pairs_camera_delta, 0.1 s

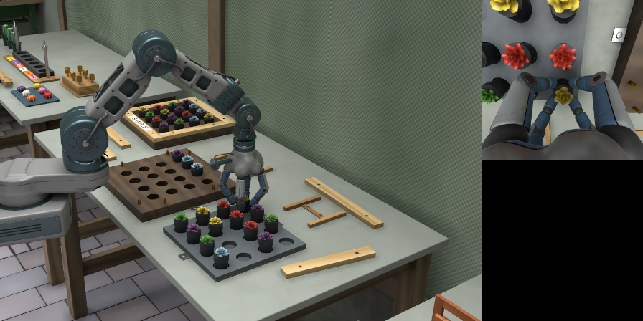R 7 111 1791, -1 91 42, 18 -41 89, 35, tips 0 -27 158, 29 0 157, 0 27 158, -26 0 158. Base. Camera 894, 1 -91 -42

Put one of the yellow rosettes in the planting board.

position x=+0 y=+0 z=+0 grip=-15 thumb thumb_x=+0 thumb_y=+0 thumb_z=+0 index index_x=-3 index_y=+0 index_z=+0 middle middle_x=+0 middle_y=-3 middle_z=+0 ring ring_x=+2 ring_y=+0 ring_z=-1
